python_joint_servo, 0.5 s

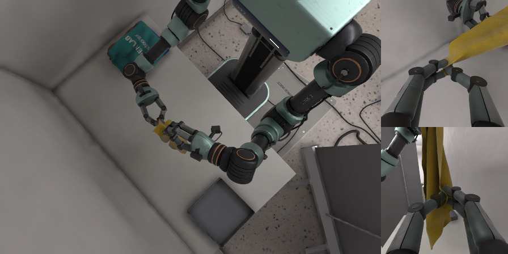R joints 11 2 67 107 -80 -15, 523 -49 340, 24 94 23, 97 -24 0, 0, tips 0 -3 145, 12 4 147, -12 4 146. L joints 21 2 119 63 -93 -66, 521 24 542, 33 -86 -38, 34 49 -80, 0, tips 0 9 144, 12 -1 145, -12 -3 143. Torso joints 942. Base. Camera 524 115 1322, -7 -7 -99, -74 67 0
right.servo_j([0.196, 0.037, 1.172, 1.869, -1.395, -0.256])
right.gripper.move(0.000)
right.move_thumb(0.000, -0.003, 0.145)
right.move_index(0.012, 0.004, 0.147)
right.move_middle(-0.012, 0.004, 0.146)
left.servo_j([0.373, 0.044, 2.074, 1.095, -1.622, -1.146])
left.gripper.move(0.000)
left.move_thumb(0.000, 0.009, 0.144)
left.move_index(0.012, -0.001, 0.145)
left.move_middle(-0.012, -0.003, 0.143)
torso.move(0.942)
base.move(0.000, 0.000, 0.000)

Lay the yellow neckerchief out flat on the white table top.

right.servo_j([0.154, 0.108, 1.341, 1.842, -1.372, -0.114])
right.move_thumb(0.000, 0.025, 0.126)
right.move_index(0.012, -0.021, 0.133)
right.move_middle(-0.012, -0.017, 0.134)
left.servo_j([0.358, 0.122, 2.034, 1.197, -1.591, -0.979])
left.move_thumb(0.000, -0.015, 0.129)
left.move_index(0.012, 0.018, 0.134)
left.move_middle(-0.012, 0.011, 0.136)
